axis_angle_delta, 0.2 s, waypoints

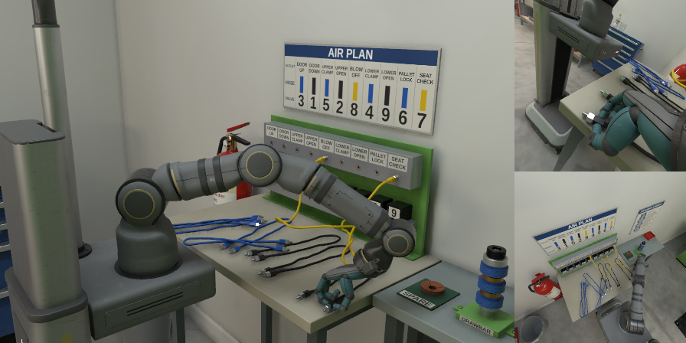R 330 -301 847, -34 -6 -94, -19 98 0, 2, tips 15 27 89, 17 47 90, 5 37 61. Base. Camera -359 -955 1426, 58 77 -28, 80 -60 0

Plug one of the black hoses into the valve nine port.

position: 0.0 0.0 0.0; rotation: 0.68 0.70 -0.21 0.2; gripper: 0.0; thumb: 0.2 1.6 -0.8; index: 0.2 -1.4 -0.8; middle: 0.0 0.0 -0.3
base: 0.0 0.0 0.0
